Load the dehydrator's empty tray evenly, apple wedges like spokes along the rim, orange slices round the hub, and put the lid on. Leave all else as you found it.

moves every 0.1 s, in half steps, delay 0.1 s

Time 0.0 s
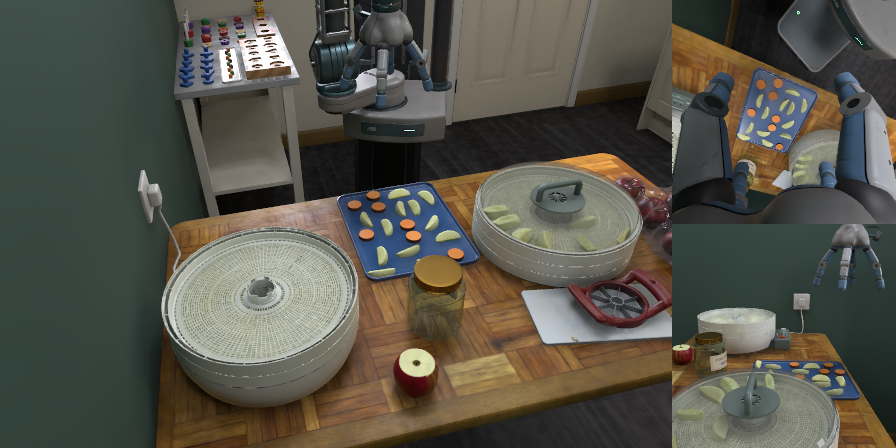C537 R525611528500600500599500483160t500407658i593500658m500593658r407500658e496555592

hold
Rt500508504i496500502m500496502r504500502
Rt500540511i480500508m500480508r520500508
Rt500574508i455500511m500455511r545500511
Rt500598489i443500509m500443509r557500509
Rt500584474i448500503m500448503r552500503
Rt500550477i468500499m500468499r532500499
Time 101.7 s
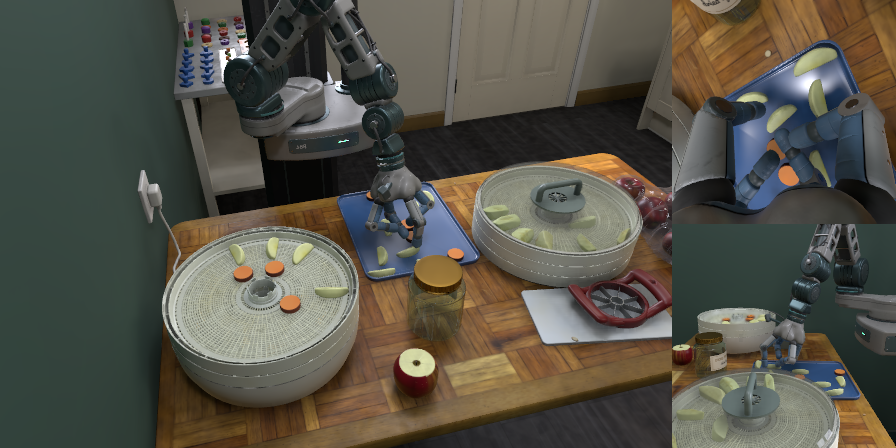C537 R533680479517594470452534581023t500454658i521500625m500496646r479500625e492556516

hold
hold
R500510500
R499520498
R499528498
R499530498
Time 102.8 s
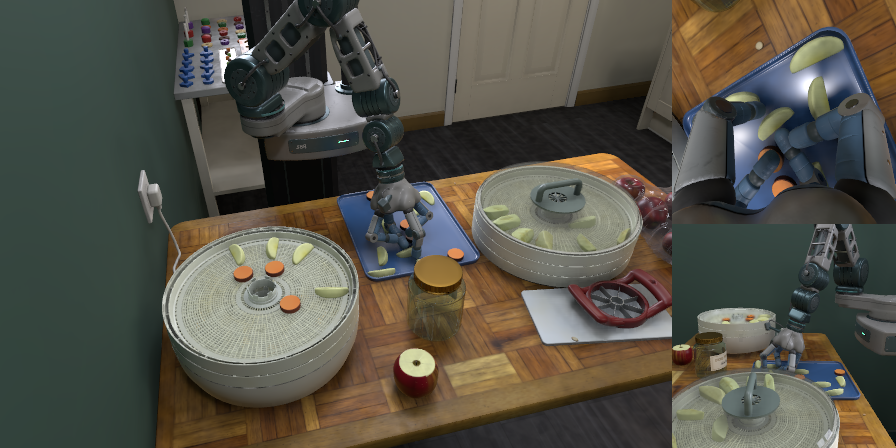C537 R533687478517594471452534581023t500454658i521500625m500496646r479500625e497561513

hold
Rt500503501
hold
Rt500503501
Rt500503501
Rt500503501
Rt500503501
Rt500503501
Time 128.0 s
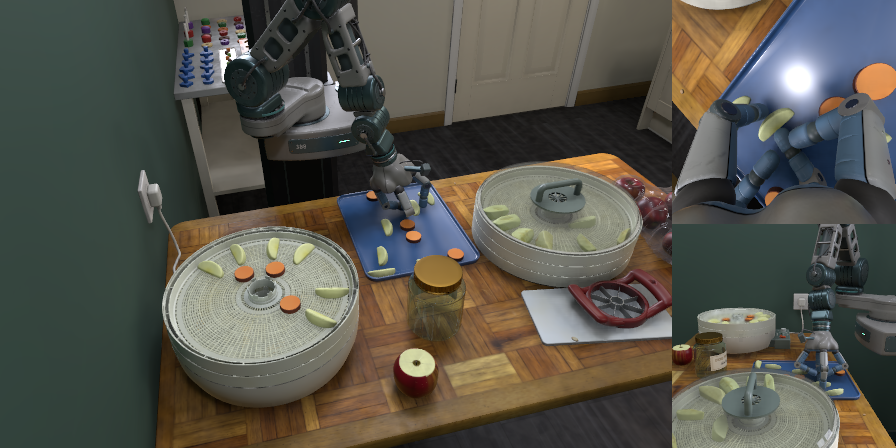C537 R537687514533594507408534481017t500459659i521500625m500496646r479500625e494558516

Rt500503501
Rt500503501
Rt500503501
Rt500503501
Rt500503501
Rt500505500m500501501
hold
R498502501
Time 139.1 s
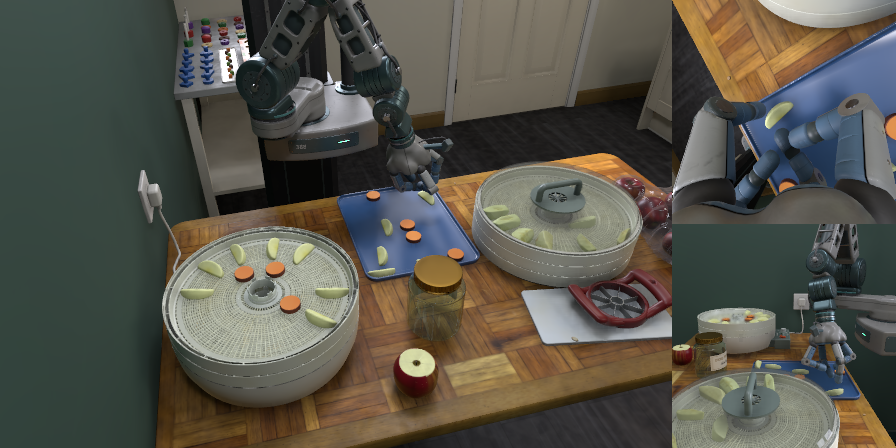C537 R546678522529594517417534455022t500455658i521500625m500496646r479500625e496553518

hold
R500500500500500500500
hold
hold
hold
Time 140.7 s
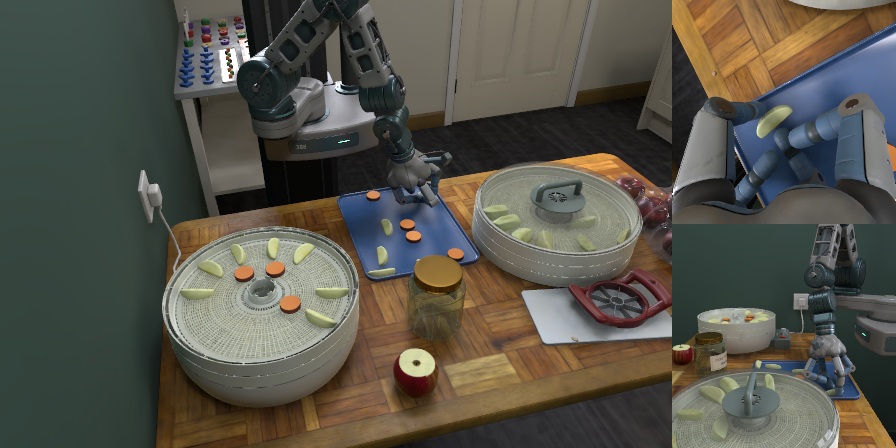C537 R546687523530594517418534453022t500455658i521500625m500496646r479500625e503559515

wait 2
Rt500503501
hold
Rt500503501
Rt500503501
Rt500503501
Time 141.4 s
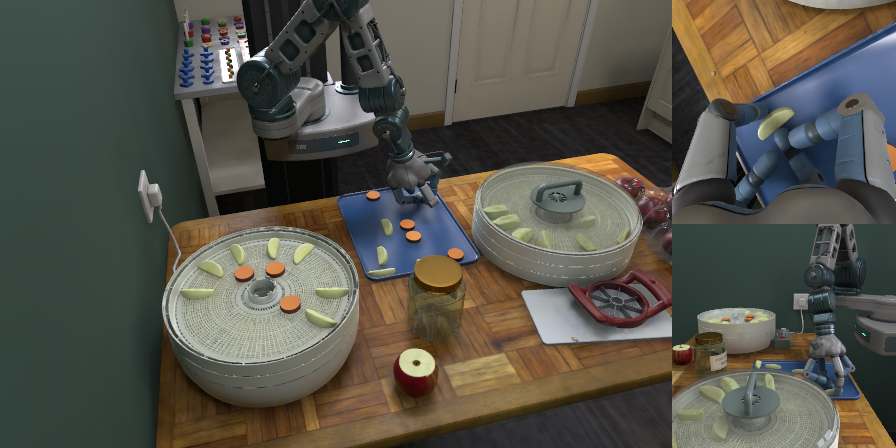C537 R546687522530594517418534453019t500458659i521500625m500496646r479500625e503559515

Rt500503501
Rt500503501
Rt500503501
Rt500504501
hold
Rt500504500
Rt500506500
R497502499
R497500499
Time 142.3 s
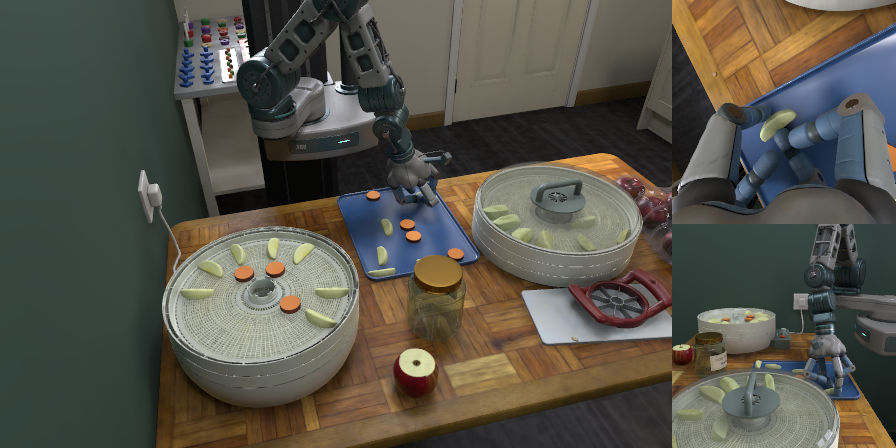C537 R546687523530594518419535453014t500463662i521500625m500496646r479500625e503559515

R497498499m500500501
R499490498
R500482500m500498500
R500472500t500503499m500496498
R500464500t500503499m500496497
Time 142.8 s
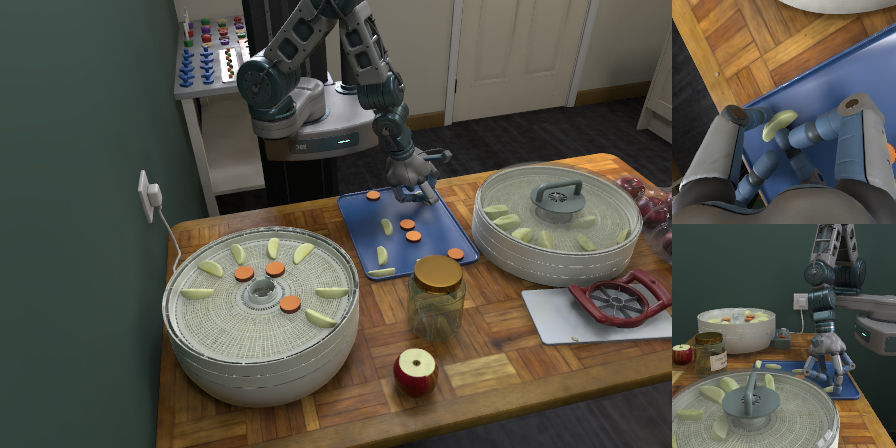C537 R546685522530594517418534453013t500466662i521500625m500498649r479500625e501557515

R500462500t500504499
R500466500
R500478500
R500490500
hold
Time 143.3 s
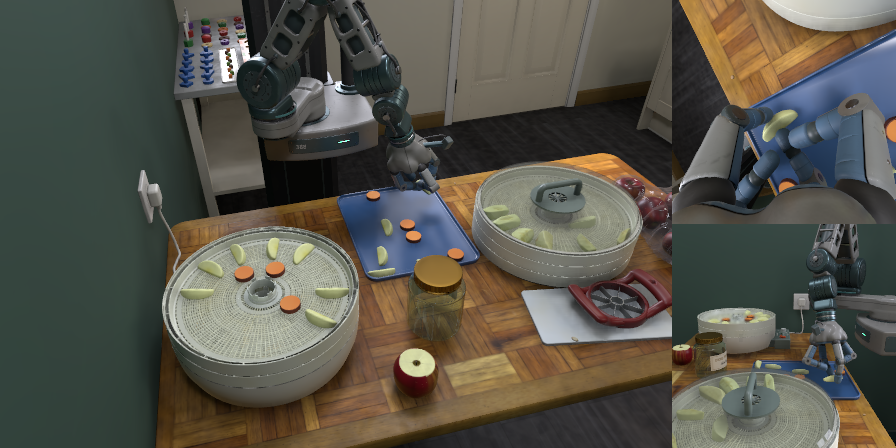C537 R546677522530594517418534453012t500467662i521500625m500498649r479500625e495552518

hold
R498490497500502500500
R493480490500506500500
R482470474501514504500
R473464458502520506500
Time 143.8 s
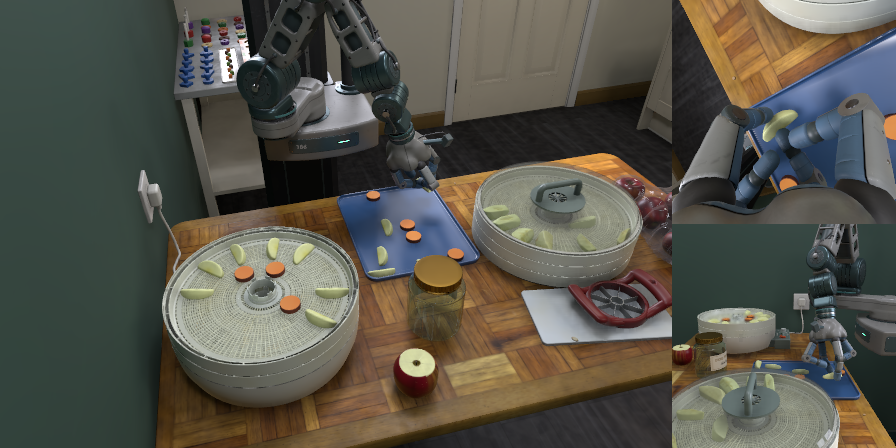C537 R545674522530594517418534455012t500467662i521500625m500498649r479500625e493550518

R463460443501528509500
R457458433501534509500
R453458428501538509500
R452462426501538509500
R453466428501538509500
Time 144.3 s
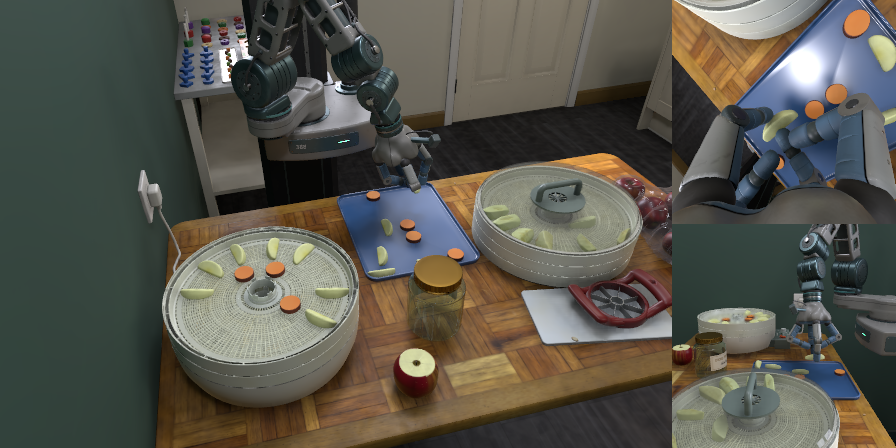C537 R536664506527596511407529479012t500467662i521500625m500498649r479500625e479545519

R453468428500538507500
R453470428498538508500
R452472426497538507500
R455472427499538506500
R453474428499538506500
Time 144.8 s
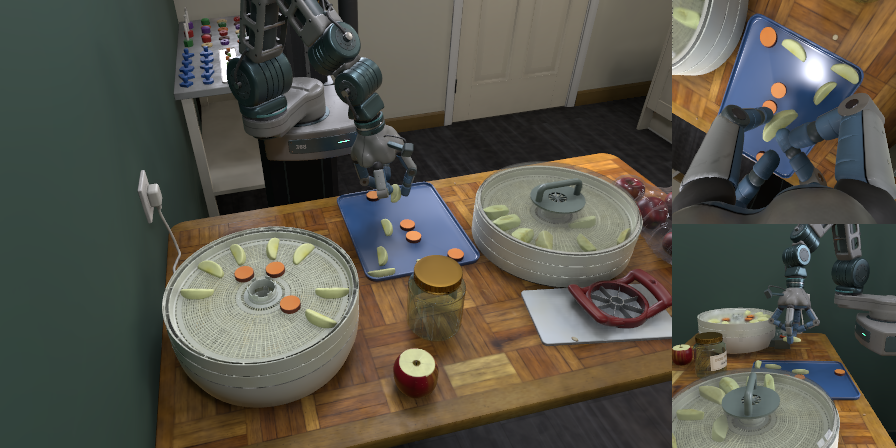C537 R523656487523597502403523512012t500467662i521500625m500498649r479500625e468543520

R452478426498538504500
R452480426498538504500
R453480428498538504500
R453482428497538502500e483506485
R453486428497538502500
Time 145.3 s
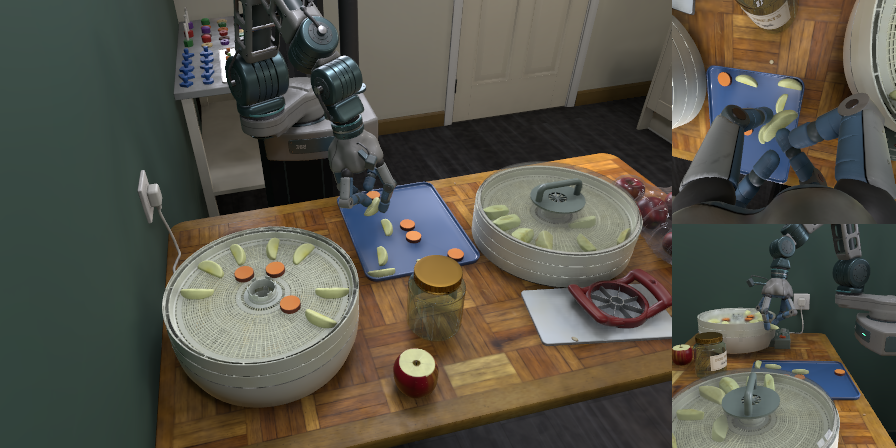C537 R511650467519598494412519544012t500467662i521500625m500498649r479500625e464543518

R452490429497538499500
R455494427496540501500
R455498427496538501500
R455502431494536499500
R460510438496532498500
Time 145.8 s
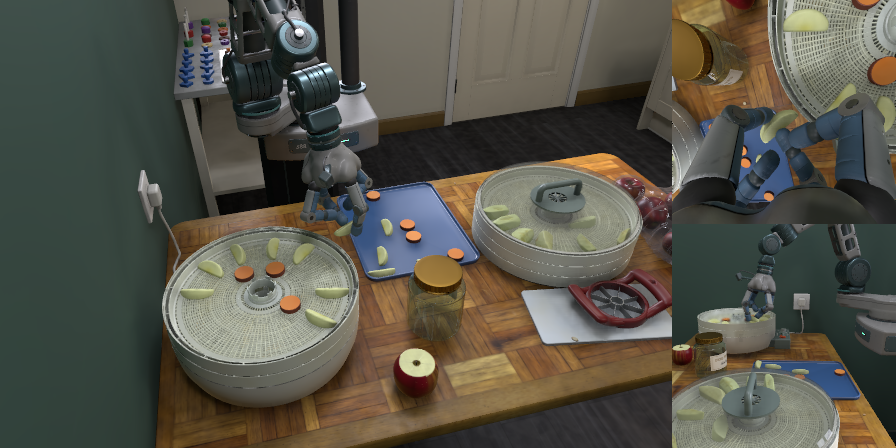C537 R498647448514598485433521571012t500467662i521500625m500498649r479500625e461545512

R466518446496528498500
R471528454496524498500
R479534469497518499500
R488534482497510499500
R494526492497504499500
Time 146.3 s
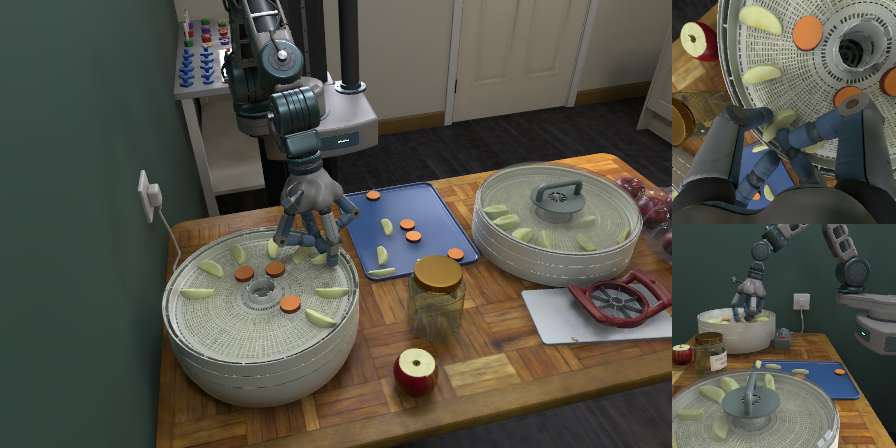C537 R490653435512597480452523585012t500467662i521500625m500498649r479500625e461549504

R498518497
hold
hold
Rm500498498
Rm500497498
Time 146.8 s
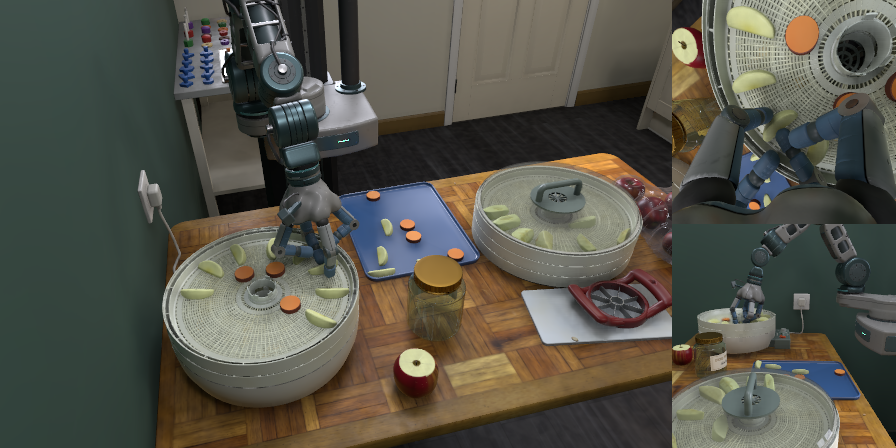C537 R489657433512597478454525585012t500467662i521500625m500498649r479500625e462550501

Rm500496497
Rt500497499
hold
Rt500497499m500495497
R500500500t500497499m500496497
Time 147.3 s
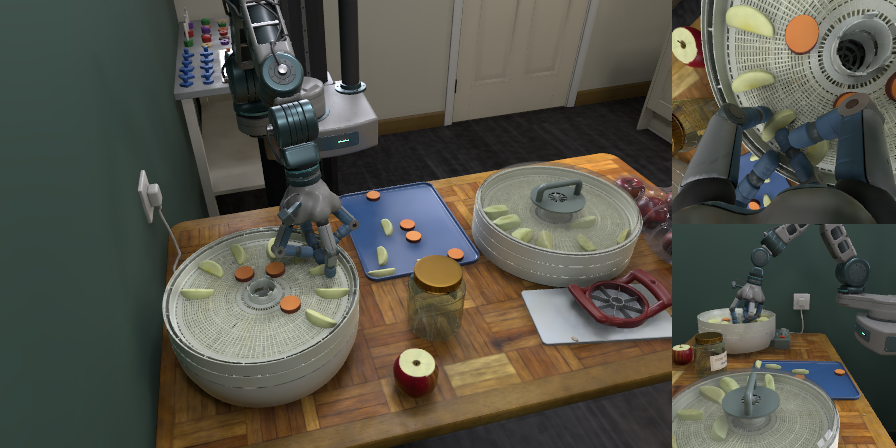C537 R489657433512597479454524585013t500464661i521500625m500496647r479500625e462550501

Rt500497499m500498498
Rt500497499m500500499
Rt500495500m500502500
Rt500496499m500502501
hold
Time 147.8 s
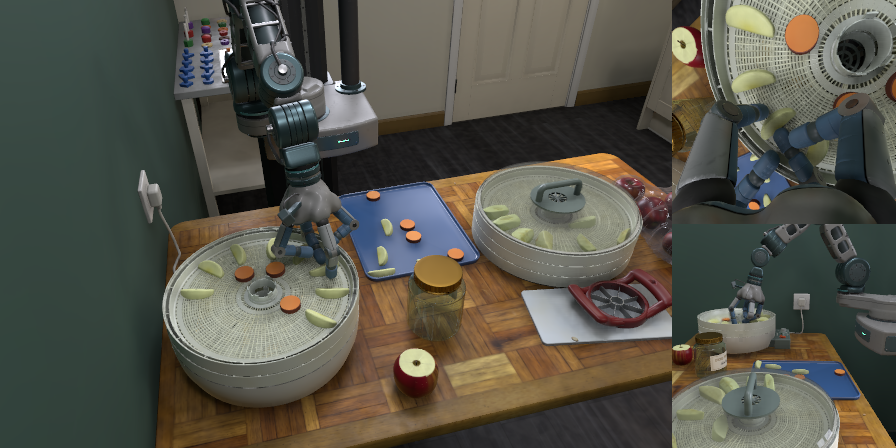C537 R489657433512597479454524585018t500458660i521500625m500495646r479500625e462550501

Rt500497499
Rt500497499
Rt500498499
hold
R500498500
R501490502
R504478502
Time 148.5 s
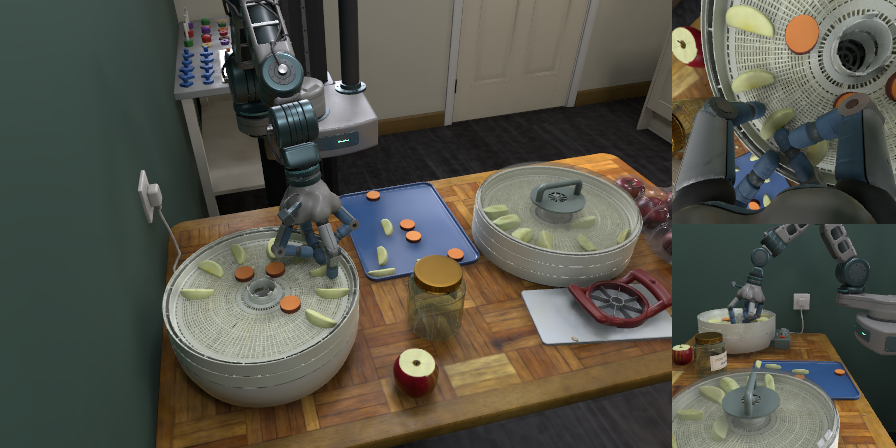C537 R489657433512597479454524585022t500455658i521500625m500496646r479500625e462550501

R516466509501494502500
R531460517501488502500
R554470529501478502500
R571490541502470503500
R584512549502466503500
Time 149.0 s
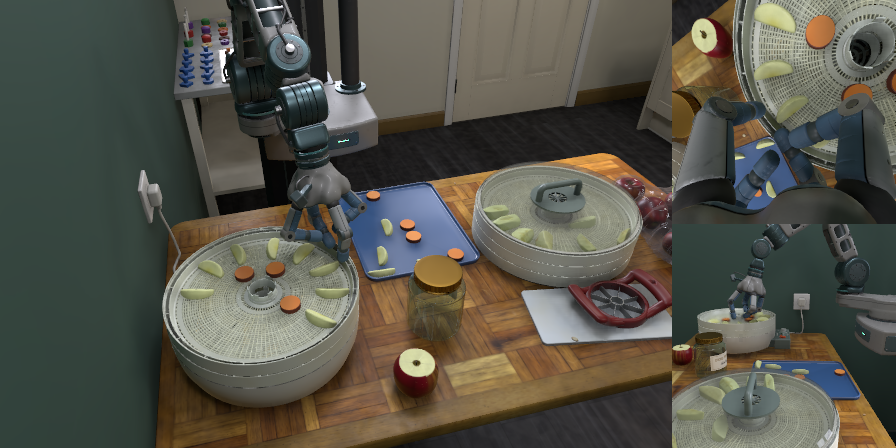C537 R495649437513597480447524581022t500455658i521500625m500496646r479500625e463547506

R592528553502462503500
R594538552504462502500
R592544553504462502500e547518487
R591550552503462501500
R588552551500464500500
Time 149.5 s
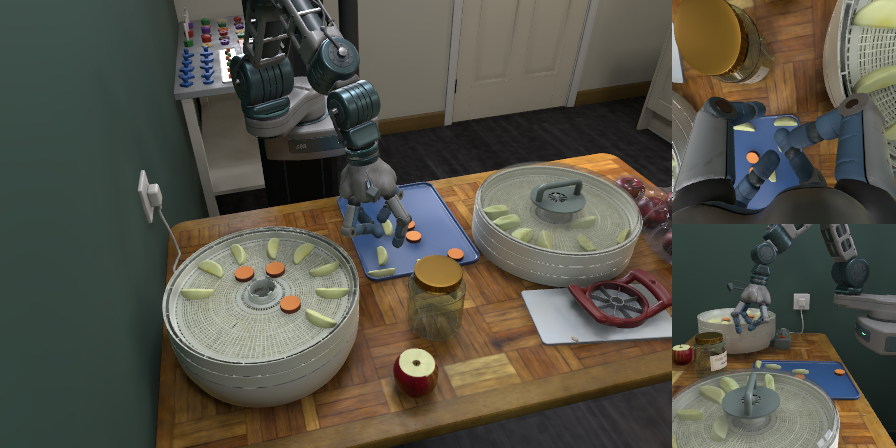C537 R519657451515598487422520559022t500455658i521500625m500496646r479500625e475549505

R590556550499464498500
R587558550502464499500
R579556548502466499500
R573552542501470497500
R560546534501476497500
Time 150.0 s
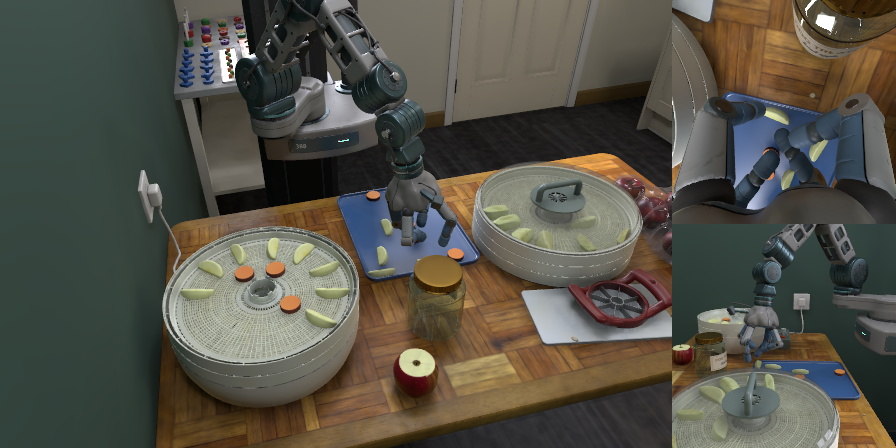C537 R541671464518598494407519532022t500454658i521500625m500496646r479500625e492556502

R546536524499482498500
R527526515499488498500
R517516510499492498500
R506508505
hold
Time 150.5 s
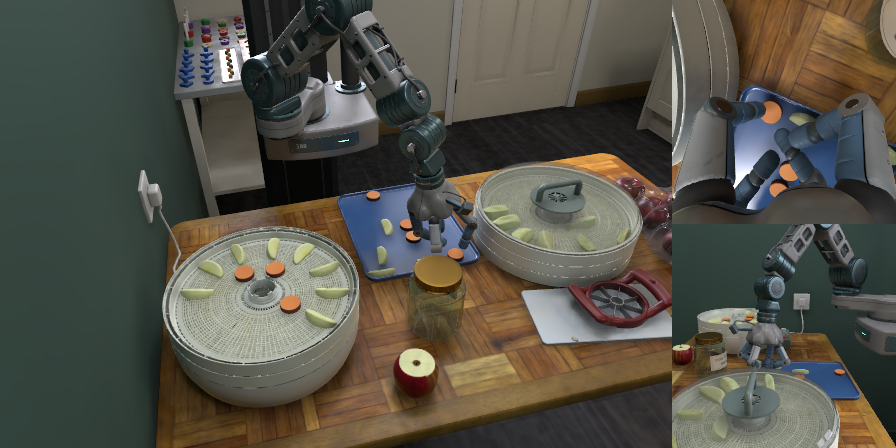C537 R552680470520598496404520517022t500454658i521500625m500496646r479500625e501561500

R500500500
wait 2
Rt500492501
hold
Rt500492500
Rt500494499
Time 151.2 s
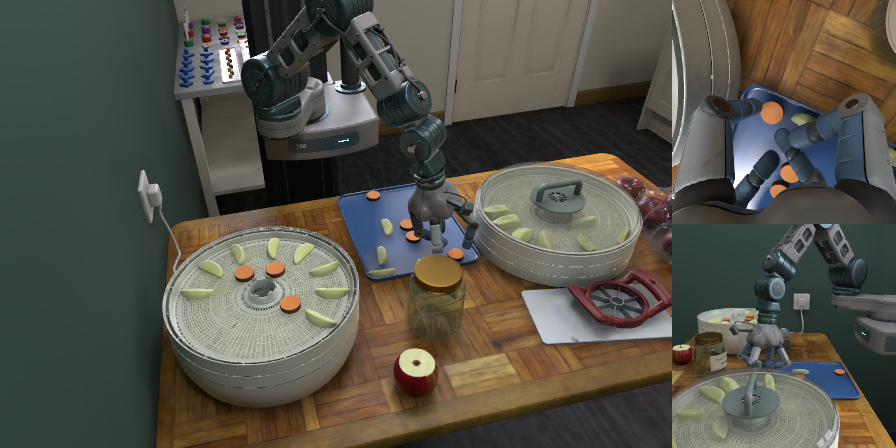C537 R552680471520598496404521517029t500448659i521500625m500496646r479500625e502561500

Rt500494499
Rt500494499
Rt500495500
hold
Rt500498500
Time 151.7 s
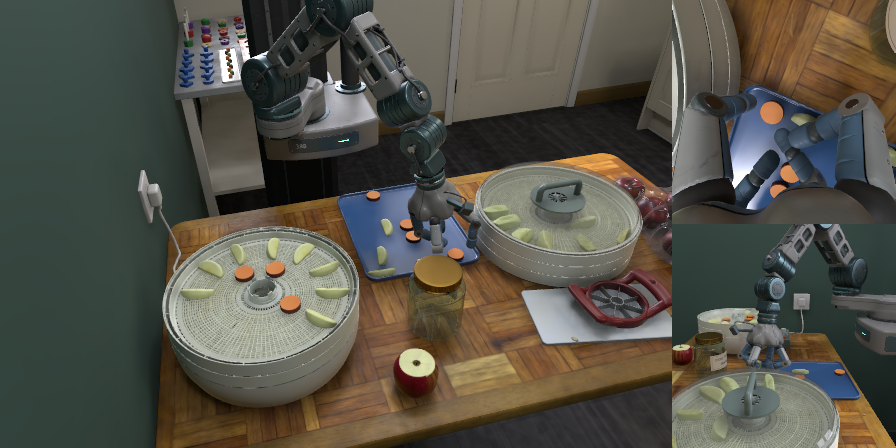C537 R552680471520598496404521517038t500439658i521500625m500496646r479500625e502561500

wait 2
R500510500
R500520500
R500528500
R500530500
R500526500
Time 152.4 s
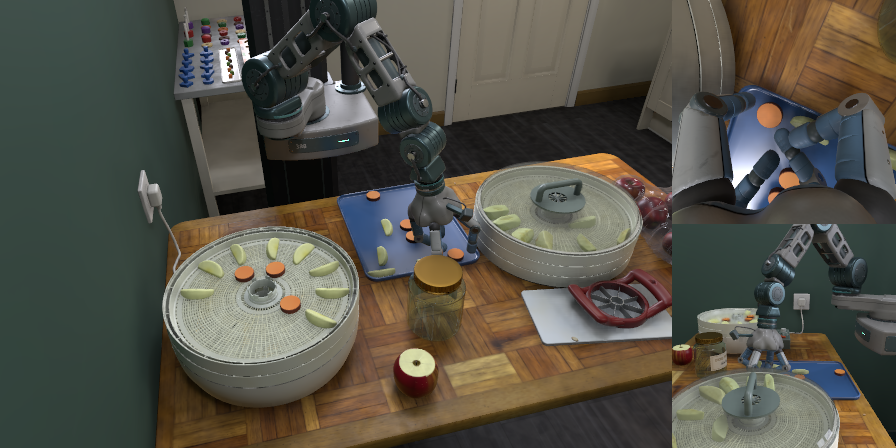C537 R552685471520598496404521517039t500438658i521500625m500496646r479500625e503563499

R500516500
hold
hold
Rt500508500m500501501
hold
Rt500507500
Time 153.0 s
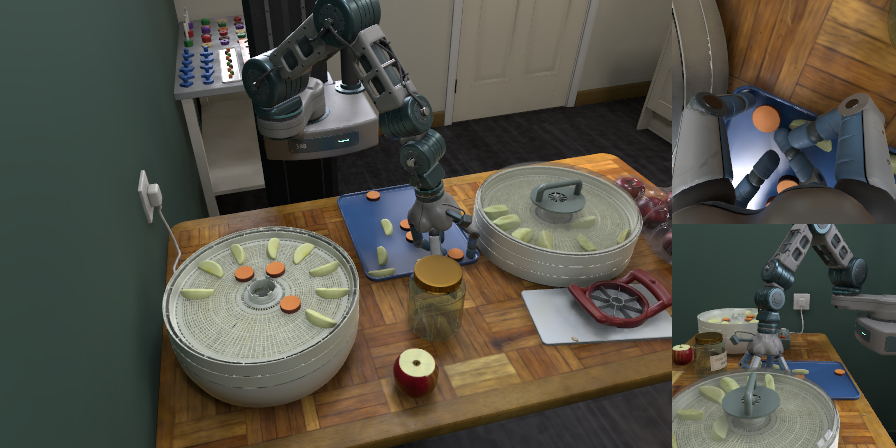C537 R553688471520598496404521517037t500439658i521500625m500496646r479500625e505566498

Rt500506500
Rt500507499
hold
hold
Rm500499500
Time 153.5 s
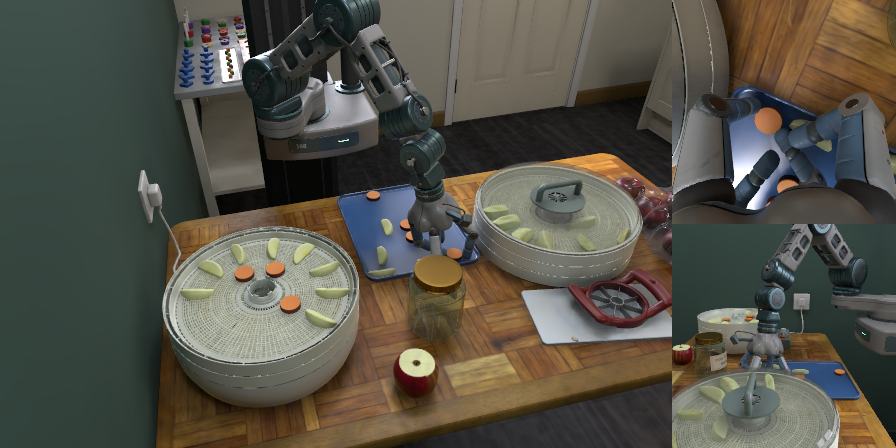C537 R553687471521598496404521517030t500447657i521500625m500497647r479500625e505565498

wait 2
R500498500
R500494500
R500486500
R500476500
R500468500
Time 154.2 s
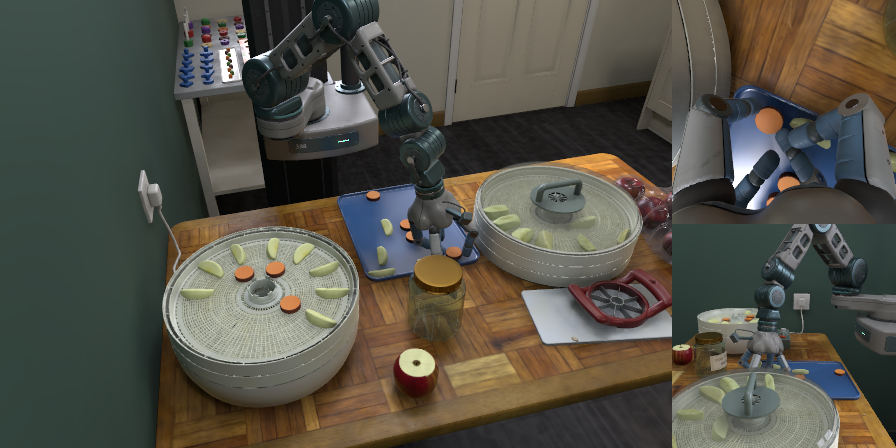C537 R552685471520598496404521517031t500448657i521500625m500498648r479500625e504565498

R500462500
R500464500
R500470500
R500482500m500498499
hold
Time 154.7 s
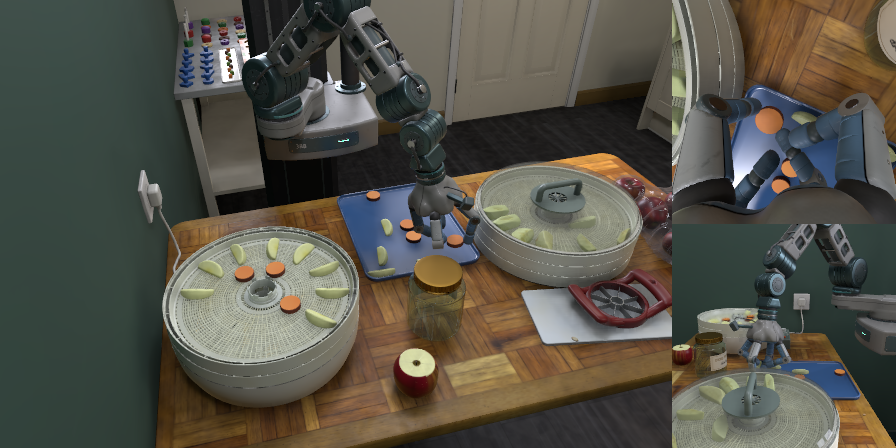C537 R552677471521598496404521517031t500448657i521500625m500498648r479500625e501559501

hold
hold
R499490498
R495478496502502499500e482492505
R480464489500508500500e468488510
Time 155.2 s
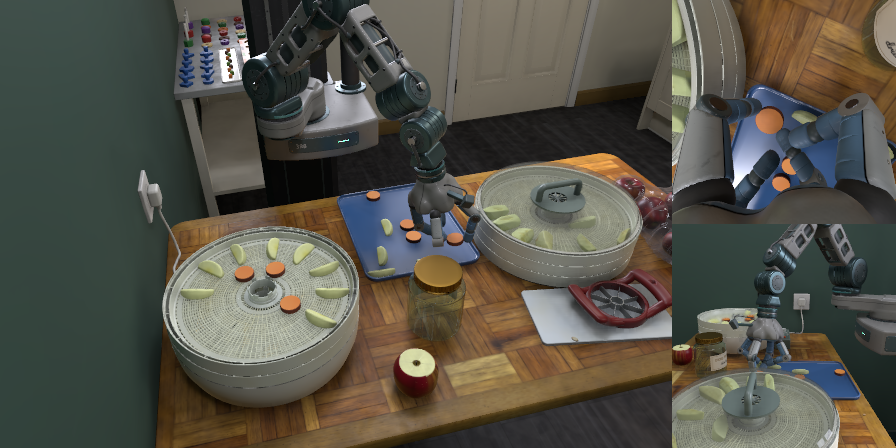C537 R552675470521598496404521517032t500448657i521500625m500499649r479500625e500559502

R463452482500512500500e456476513
R445442470501518502500
R427440460501526502500
R415444454501530502500
R408450451501530502500
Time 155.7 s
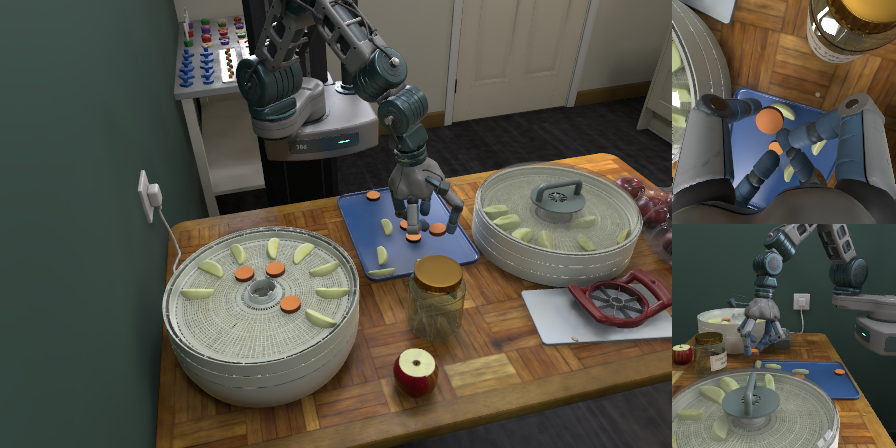C537 R539662463519598493408520532031t500448657i521500625m500499649r479500625e488552505

R409456448502532503500
R409462448502532503500
R406466448501532502500
R405470449500532500500
R403474447498534501500
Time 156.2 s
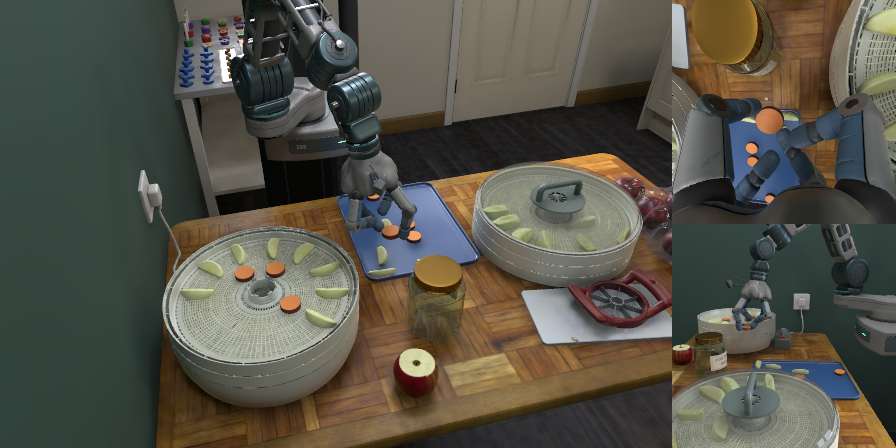C537 R515651449516598489420519557031t500448657i521500625m500499649r479500625e473548507

R402480446498534501500
R402486446500534500500e457504490
R403494447500534500500e458510485
R408504451497532499500
R419516456497528499500
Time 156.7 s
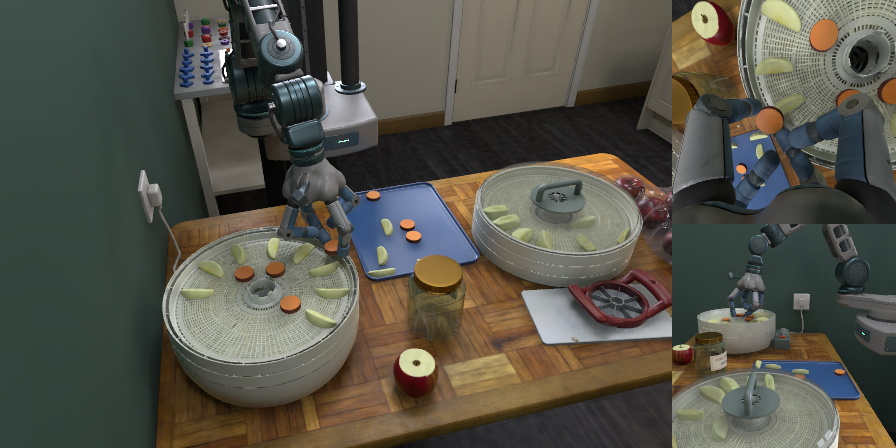C537 R489648435512598485442519579031t500448657i521500625m500499649r479500625e461548505

R435528465498522501500
R451536471498518501500
R469538483499512498500
R482536491499506498500
R493526497
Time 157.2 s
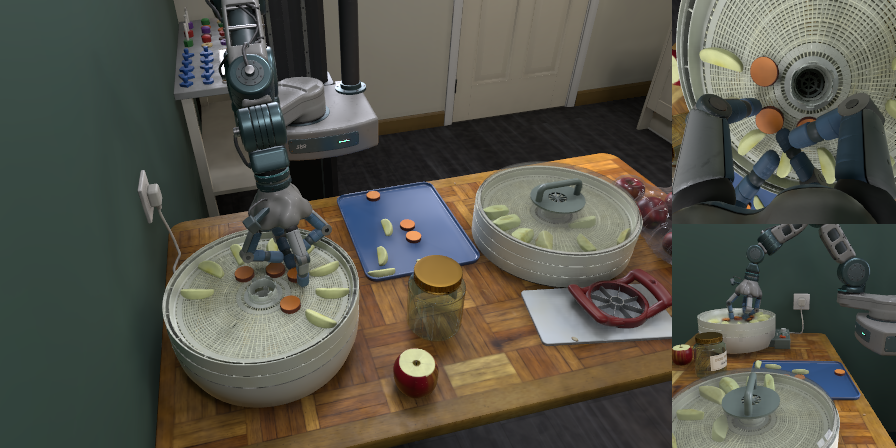C537 R475656428510598482456521587031t500448657i521500625m500499649r479500625e457552499

R499518498
hold
hold
Rm500499500
hold
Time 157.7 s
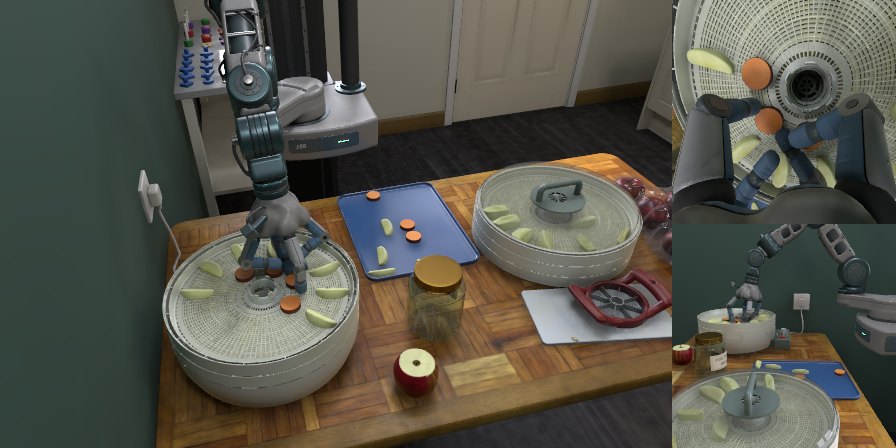C537 R475658427510598481456521587031t500448657i521500625m500498648r479500625e456553497

Rm500500501
Rt500493500m500499499
hold
Rt500493500
Rt500493500
Rt500497500
Rt500499500
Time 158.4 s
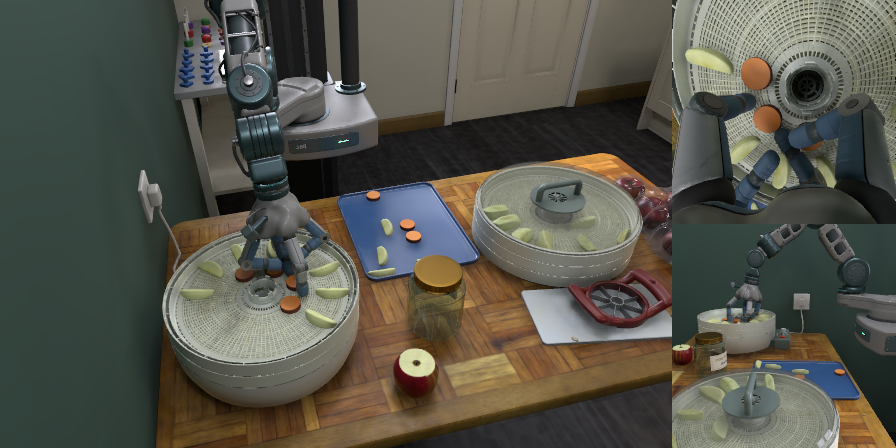C537 R475659427510598482456521587039t500438657i521500625m500496646r479500625e456553497

Rt500502500
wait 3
R501490502
R502478503
R507458507500496500500
R515444514501490502500t500499500
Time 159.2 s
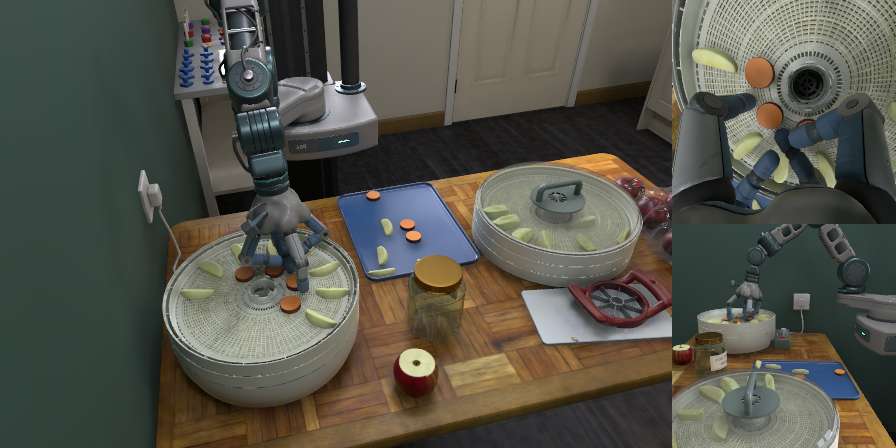C537 R475656428510598482456521587038t500439657i521500625m500496646r479500625e456552498

R529444529501482502500
R541458542501476502500
R553480553502470503500
R561498560504464502500
R564512563504460502500
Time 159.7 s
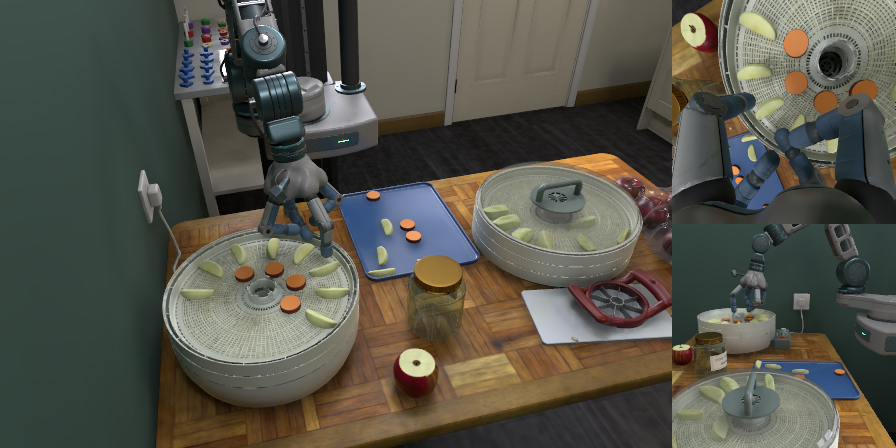C537 R485645438511598485438519576038t500439657i521500625m500496647r479500625e458547507

R563522564503460501500
R561532565503462501500
R563538564502462499500e516504506
R563542564502462499500
R561544565502462499500
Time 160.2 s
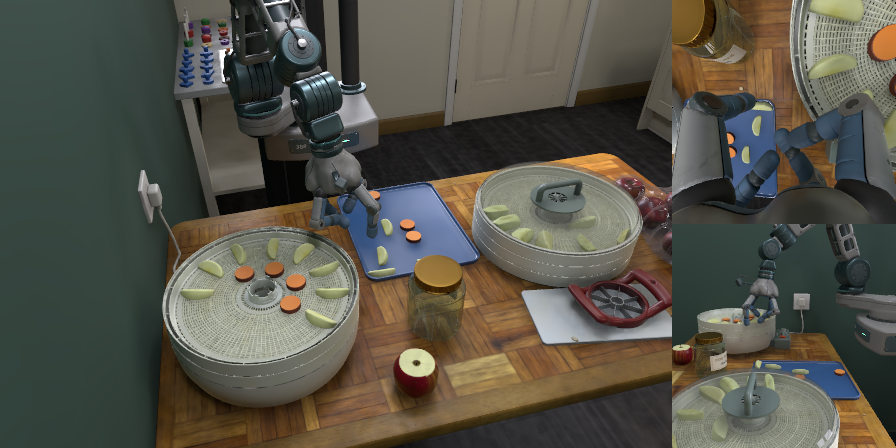C537 R502653455515598491415517550039t500438657i521500625m500496647r479500625e463546511

R564548565502462499500
R566552564501462497500
R563556564499462496500
R562558562498462497500
R558556560499464498500
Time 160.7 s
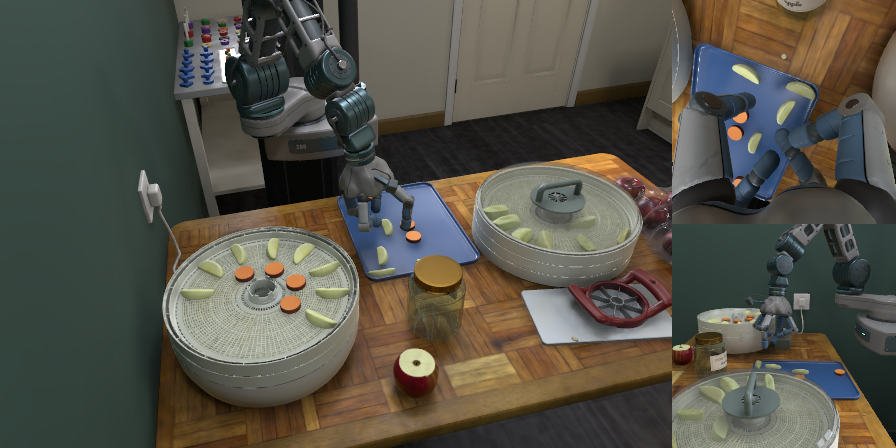C537 R518667472518598497404519519039t500438657i521500625m500496647r479500625e473548509

R554554555501466497500
R543546546499472496500
R534538535499480496500
R521526524499486498500
R513518513499492498500
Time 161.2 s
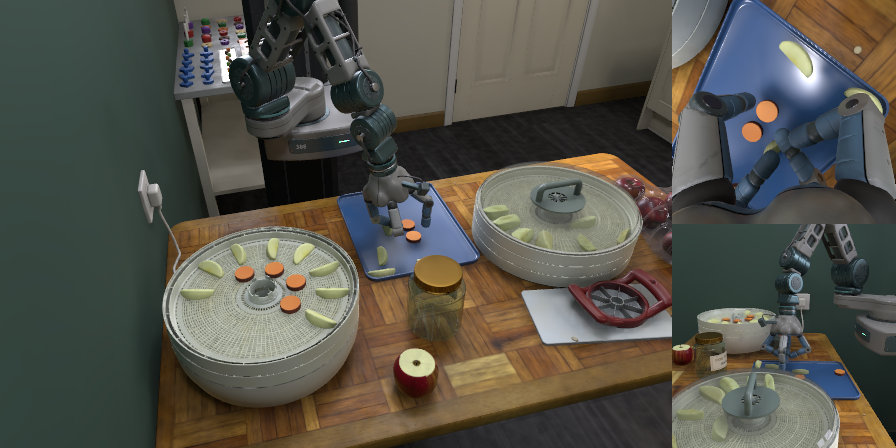C537 R530679484521598502402521494039t500438657i521500625m500496647r479500625e486553506

R506508505
hold
hold
hold
R500510500
R500520500
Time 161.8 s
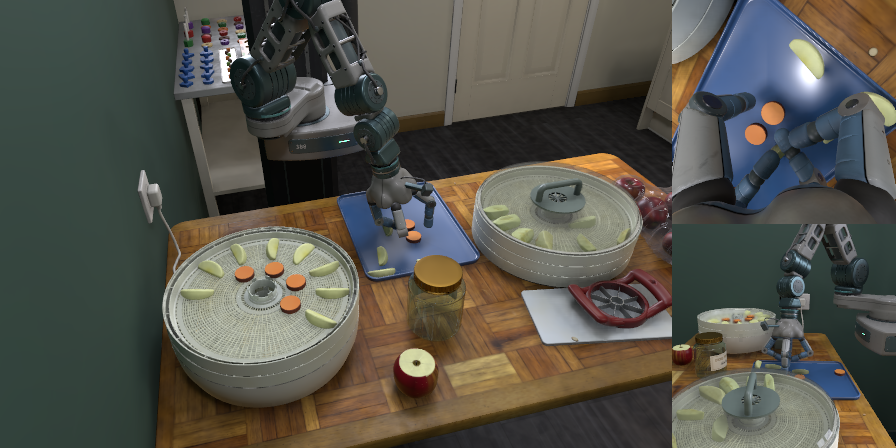C537 R531680485521598502403521491039t500438657i521500625m500496647r479500625e488554506

R500528500
R500530500e512520489
R500524500e510520490
R500516500e502514496
Re503504498
